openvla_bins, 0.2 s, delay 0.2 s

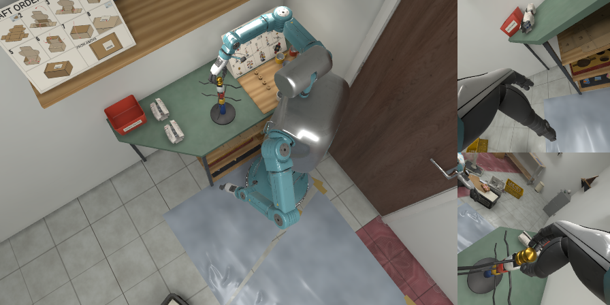R -49 -385 1674, 4 34 94, -78 59 -18, 38, tips 15 20 124, 24 74 125, 6 73 125. L 19 223 1827, 3 36 93, 89 42 -19, 96, tips 15 12 123, 21 -106 124, 4 -106 125. Base. Camera 2586, -3 -36 -93

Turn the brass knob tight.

127 128 128 125 99 52 102 128 128 128 128 128 128 128 128 128 128 128 128 128 128 128 255 128 128 128 128 128 128 128 128 128 128 128 128
